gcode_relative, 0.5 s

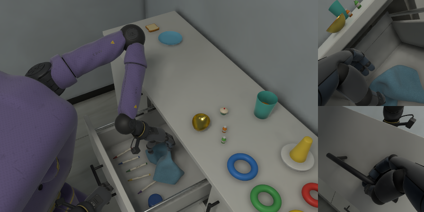R 359 100 73, -7 50 -86, 51 76 40, 0, tips 18 36 102, 26 43 106, 7 43 106. L 508 292 133, 7 4 -100, -83 -55 -8, 51, tips 17 -7 106, 26 -73 107, 7 -73 107. Camera 681 -286 1026, -20 65 -74, 96 29 -1

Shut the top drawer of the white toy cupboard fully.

T2 G91 G1 X-17.0 Y-17.9 Z109.2 A-7.0 B10.9 C-3.1 S50.3
